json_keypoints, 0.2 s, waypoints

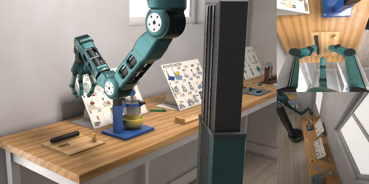R 405 -395 217, 0 0 -100, -25 97 0, 39, tips 0 -28 153, 24 14 153, -24 14 153. Base. Camera 215 1206 567, -4 -98 -21, -100 4 0
{"arm": {"points": [405.0, -395.3, 337.0, 412.4, -423.2, 216.9, 397.6, -366.4, 217.2], "thumb": [0.0, -27.7, 152.9], "index": [23.8, 13.8, 152.9], "middle": [-24.0, 13.8, 152.5]}, "base": [0.0, 0.0, 0.000]}

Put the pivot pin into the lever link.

{"arm": {"points": [404.3, -395.2, 336.2, 412.0, -423.4, 216.2, 397.8, -366.7, 216.2], "index": [23.3, 13.5, 152.8], "middle": [-23.5, 13.6, 152.5]}}
